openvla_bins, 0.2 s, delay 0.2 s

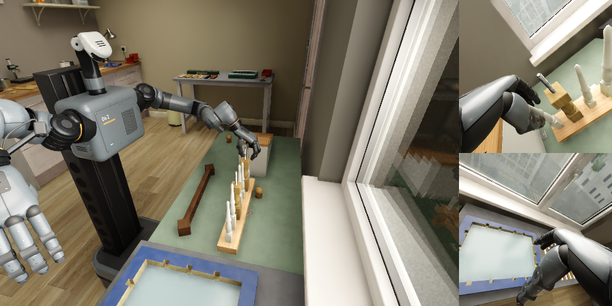R -324 148 394, 2 86 51, 71 34 -62, 96, tips 17 -13 122, 29 106 123, 6 107 125, -18 107 121. L 81 13 1022, 3 86 50, -97 -11 23, 26, tips 17 -26 124, 25 -68 124, 6 -68 124, -13 -40 66. Base. Camera 703, -2 -86 -50

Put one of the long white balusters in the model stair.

128 128 128 128 128 128 255 128 128 128 128 128 128 128 128 128 128 128 128 128 128 128 128 128 128 31 128 125 128 128 131 128 128 131 128 128 128 128 128 128 128
